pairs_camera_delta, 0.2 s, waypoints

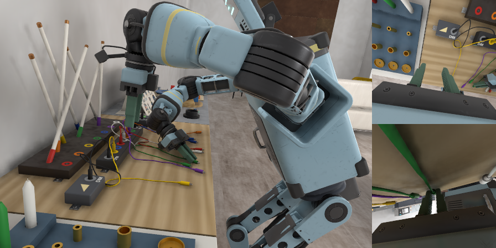R 23 131 1036, 66 72 -23, 51 -19 84, 12. L -127 -12 652, -18 95 27, 7 -26 96, 41. Base. Camera 421, 9 -96 -27

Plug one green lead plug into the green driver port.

R: position x=-1 y=-9 z=-3 rotation rx=+0.8 ry=-0.4 rz=+1.6 grip=-12 | L: position x=+0 y=+0 z=+0 | base forward=+0 left=+0 turn_left=+0.0
